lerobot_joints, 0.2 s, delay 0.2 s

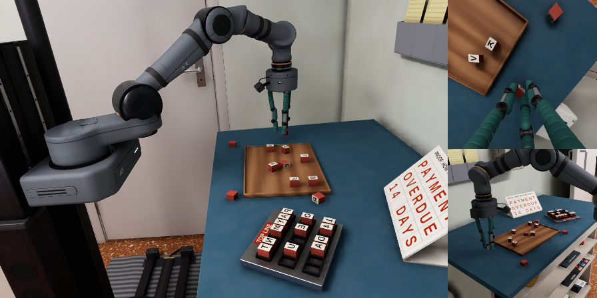R joints -24 -7 49 63 -21 80 -65, 599 316 43, -2 2 -100, -96 29 2, 26. Torso joints 697. Base. Camera 457 -711 424, -6 92 -39, 100 2 -9
{"j1.pos": -24.4, "j2.pos": -7.0, "j3.pos": 49.4, "j4.pos": 62.9, "j5.pos": -21.3, "j6.pos": 80.4, "j7.pos": -65.2, "grip.pos": 20, "t1.pos": 696.5, "forward.pos": 0.0, "left.pos": 0.0, "turn_left.pos": 0.0}

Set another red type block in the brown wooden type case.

{"j1.pos": -13.9, "j2.pos": -3.9, "j3.pos": 42.1, "j4.pos": 76.4, "j5.pos": 0.6, "j6.pos": 81.2, "j7.pos": -74.5, "grip.pos": 0, "t1.pos": 696.5, "forward.pos": 0.0, "left.pos": 0.1, "turn_left.pos": 0.0}
